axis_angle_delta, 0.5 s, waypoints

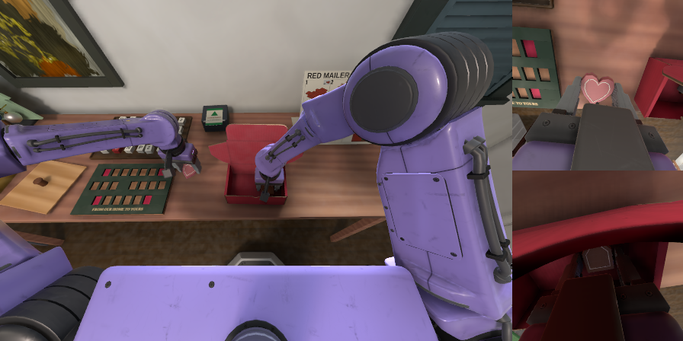R 419 -45 758, 7 -1 -100, -3 -100 0, 59. L 449 237 850, 7 -1 -100, -11 -99 0, 56. Base. Head 0 58. Camera 119 0 1363, 53 0 -85, 0 -100 0

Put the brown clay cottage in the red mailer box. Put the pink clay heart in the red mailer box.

right position: -0.2 -0.1 6.6; rotation: 0.72 -0.54 0.44 0.8; gripper: 8.5
left position: -2.0 -7.7 0.0; gripper: 5.1
base: 0.0 0.0 0.0
head: -0.1 -0.1
